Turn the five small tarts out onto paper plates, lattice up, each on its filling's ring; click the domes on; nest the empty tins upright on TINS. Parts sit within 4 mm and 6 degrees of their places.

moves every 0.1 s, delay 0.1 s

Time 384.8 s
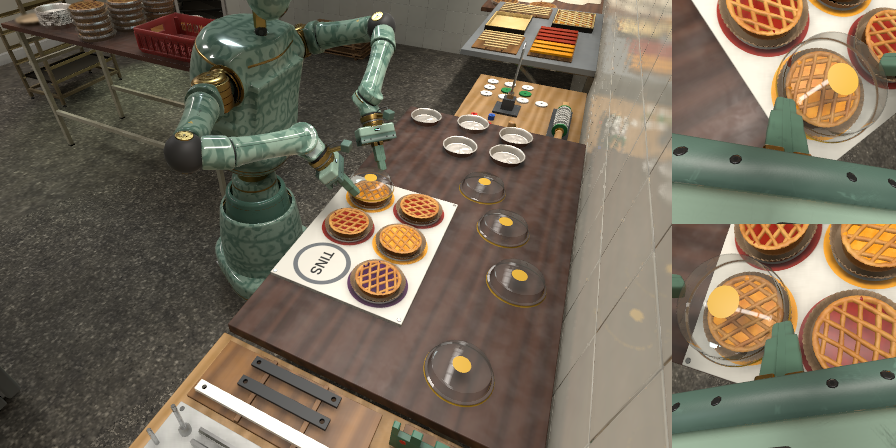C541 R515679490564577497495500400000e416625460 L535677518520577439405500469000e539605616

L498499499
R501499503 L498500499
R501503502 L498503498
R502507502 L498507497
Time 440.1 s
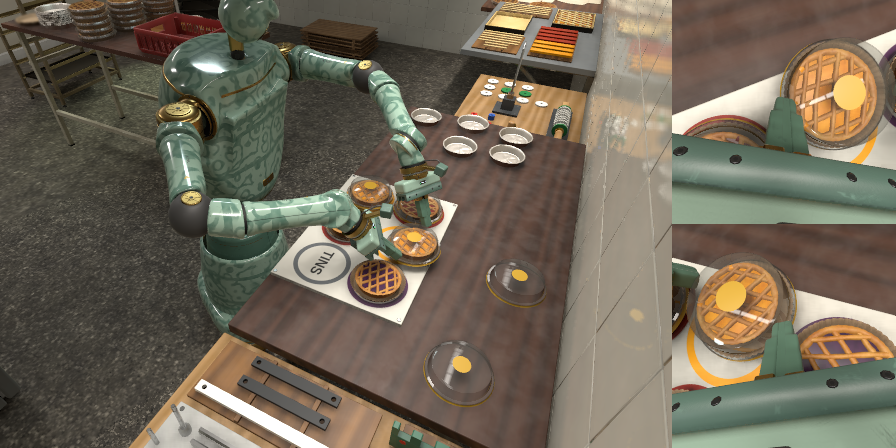C541 R537684433570571503504500400000e429633415 L559681459525585453412500453000e525620553

R501504504 L497504498
R501502504 L496502499
R501501504
L497500499
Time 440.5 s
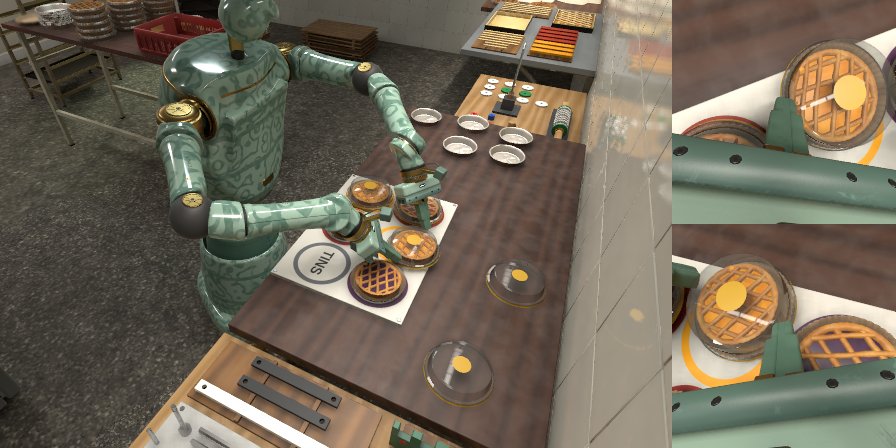C541 R537685433570571503504500400000e429634416 L559683459526585454412501453000e525621553

R499500501 L499500500
R498500500 L500500501
R497499499500500500500 L501498502
R496497499500501503500 L501496503
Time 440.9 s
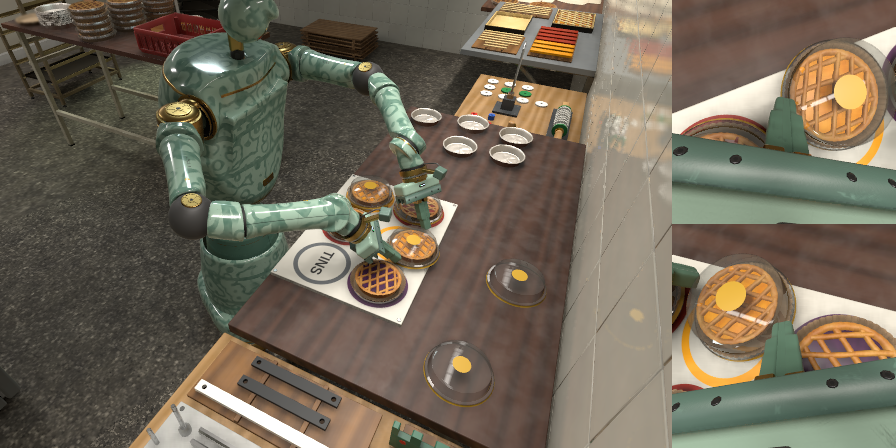C541 R537685433570571503504500400000e428634415 L559683459525585453411501454000e525621553

R494493498500504509500 L502491504
R491492499501506515500 L503487504
R488492500501508521500 L502488503
R487493500501508523500 L501491502
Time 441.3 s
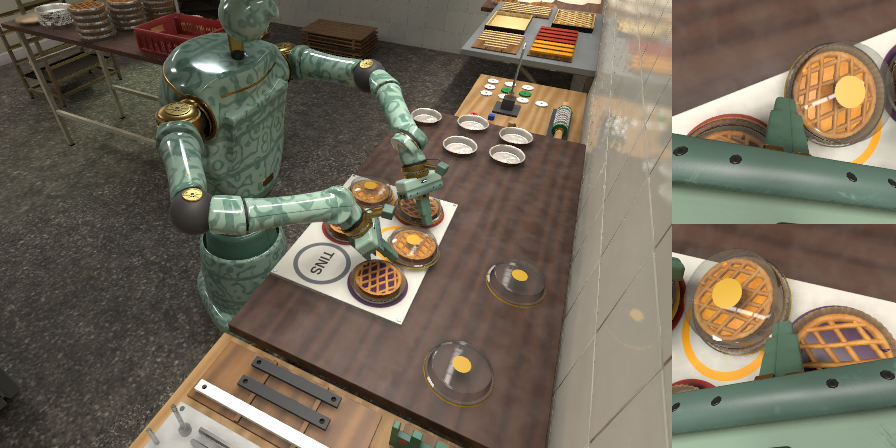C541 R534683432558581500497501400000e433628416 L560679460525585453411500454000e526619555

R487496499501507520500
R488500498500505515500
R491502497500503508500 L500499501
R494503497
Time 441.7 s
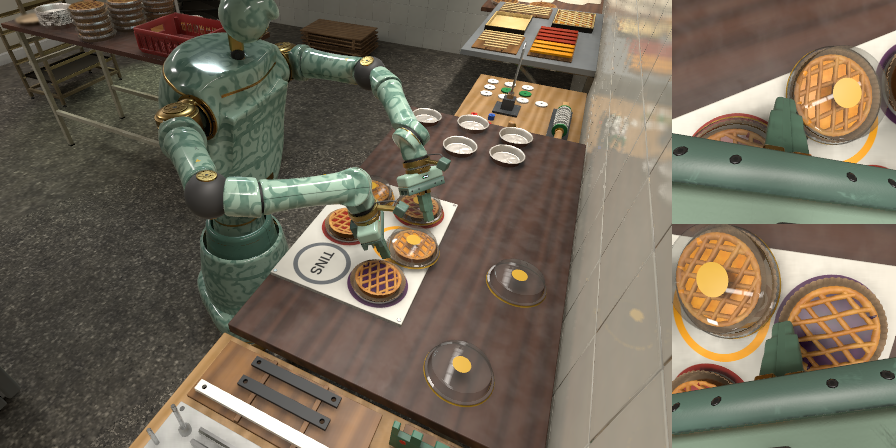C541 R529682431535594496488500401000e439622419 L560678461525585453411500454000e526618555

R497503498
R499501500 L499499500
hold
hold
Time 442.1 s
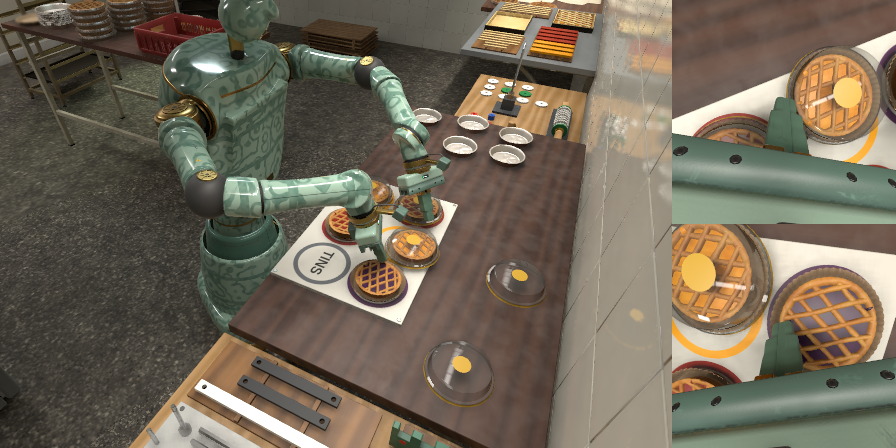C541 R528683430534594496487501401000e438623419 L560678461525585453411500454000e526618555

R506499495
R513500492
R524503510
R530504528
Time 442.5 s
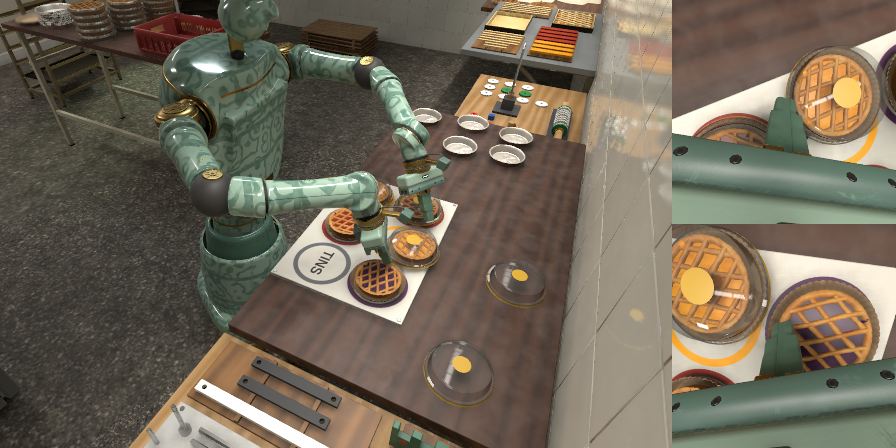C541 R533684430534594496487501401000e444623421 L560678461525585453411500454000e526618555

R521503524
R507500509
hold
R499499500
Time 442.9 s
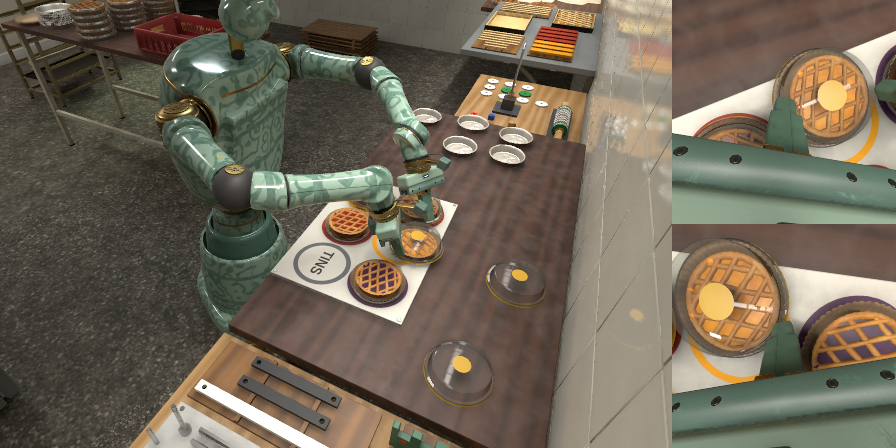C541 R539684436534594496487500401000e450624425 L560678461525585453411500454000e526618555

L501500501
R497499498 L504500505
R495498495 L506501509
R494498494 L510502514
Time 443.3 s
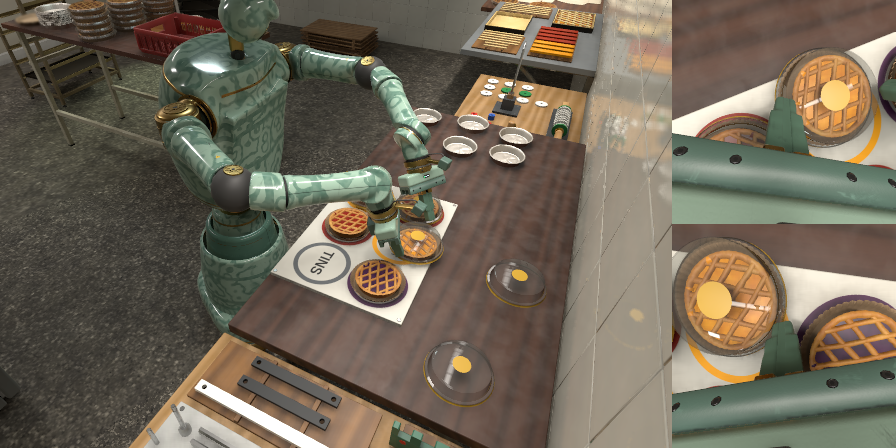C541 R538684435534594496487500401000e449624424 L562678463525585453411500454000e527618557

R494498494 L512504516
L511506514
L507506509
L503503505
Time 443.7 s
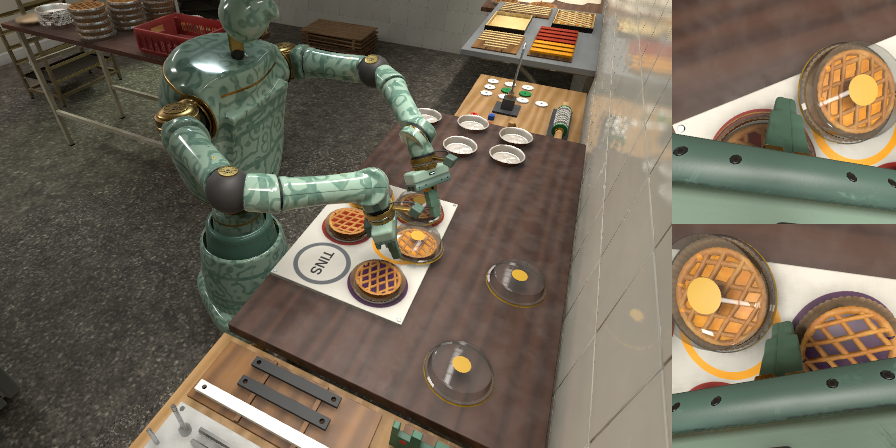C541 R537684433534594496487500401000e447624423 L567680468525585453411500454000e530619561

L499501500
L487505486
L478509475
L483506481
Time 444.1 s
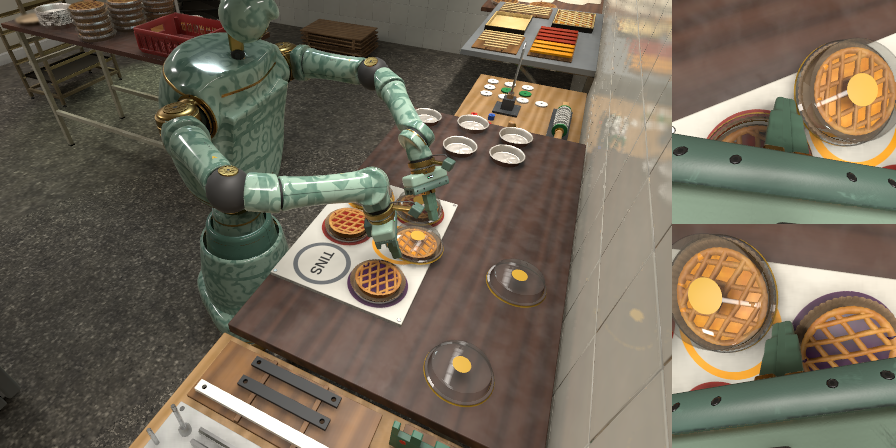C541 R537684434534594496487500401000e447624423 L562683463525585453411500454000e527621556

L493501494
hold
L500499501
hold
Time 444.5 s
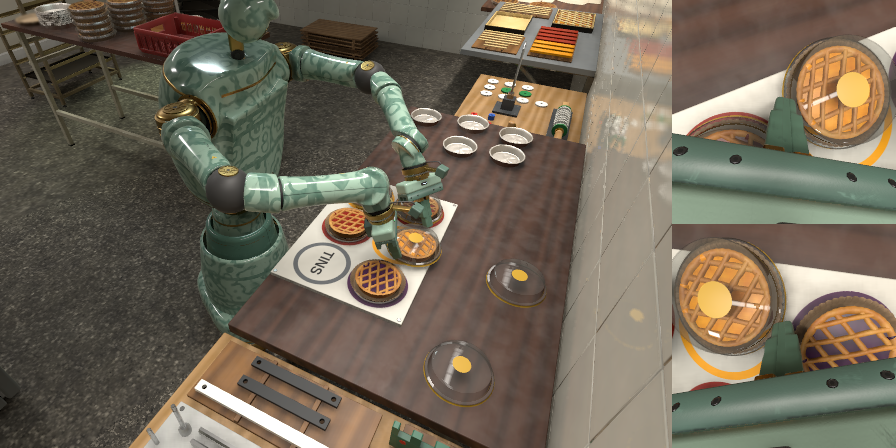C541 R537684434534594496487500401000e447624423 L561683461525585453411500454000e527621555

R500500501
R501501503
R502501503
R502501503 L499499499
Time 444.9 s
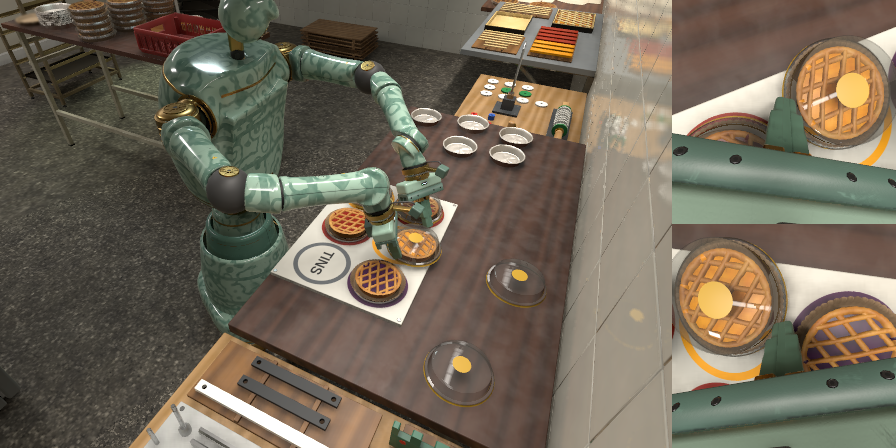C541 R537684434534594496487500401000e448624424 L561683461525585453411500454000e527621555

R502500503 L498499498
R501500503 L497499498
R502500503
L497499498
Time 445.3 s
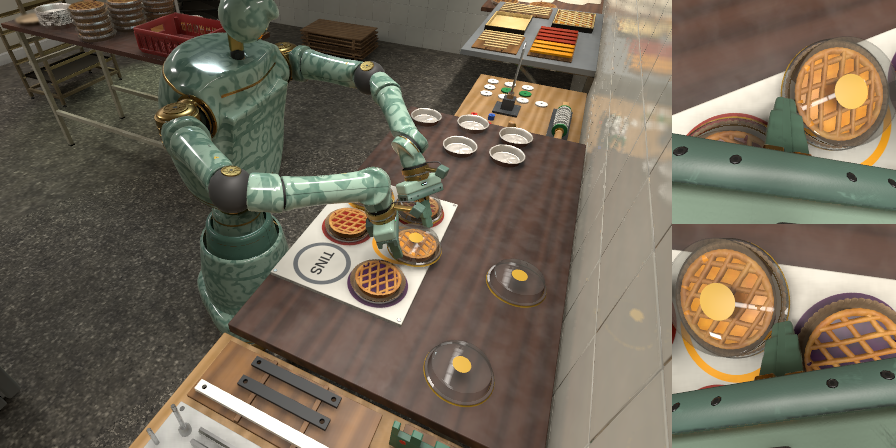C541 R538685435534594496487500401000e448624424 L560683461525585454412501453000e526621555

R501499503
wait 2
L496498498
R501498503 L496497498
R499496504 L495496499
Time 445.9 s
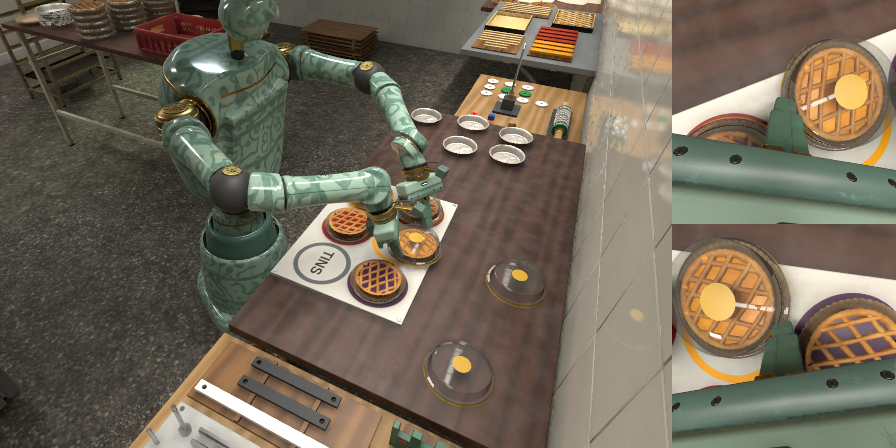C541 R538685435534594495487500401000e449624424 L561683461525585454412501453000e526621554

R498495505 L493496500
R495495506 L490496502
R492497507 L487497503
R490498509e493495496 L485498504
